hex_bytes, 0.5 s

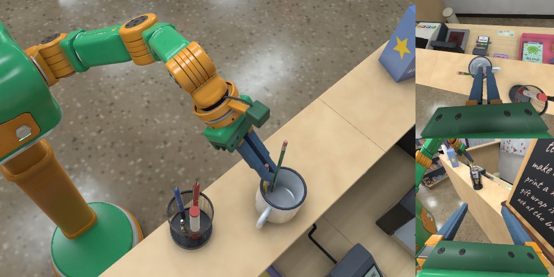R -414 546 108, 89 42 15, 8 18 -98, 80. L 110 593 285, 55 78 -29, -55 8 -83, 6. Camera 753, 2 86 50, 100 -2 0

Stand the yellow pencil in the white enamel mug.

80080080080080080000080480180380080080091A
